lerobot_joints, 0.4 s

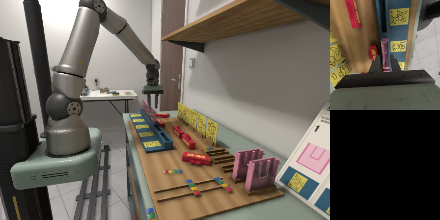R joints -44 17 -13 113 4 50 116, 416 239 139, 1 -1 -100, -100 -5 -1, 29. Torso joints 460. Base. Camera 219 -665 364, 28 93 -26, 96 -28 3
{"j1.pos": -43.6, "j2.pos": 16.8, "j3.pos": -12.7, "j4.pos": 113.3, "j5.pos": 4.0, "j6.pos": 50.0, "j7.pos": 115.9, "grip.pos": 26, "t1.pos": 460.0, "forward.pos": 0.0, "left.pos": 0.0, "turn_left.pos": 0.0}

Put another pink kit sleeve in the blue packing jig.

{"j1.pos": -36.8, "j2.pos": 12.0, "j3.pos": -13.7, "j4.pos": 111.3, "j5.pos": 3.1, "j6.pos": 56.6, "j7.pos": 99.0, "grip.pos": 33, "t1.pos": 459.9, "forward.pos": 0.0, "left.pos": 0.0, "turn_left.pos": 0.0}
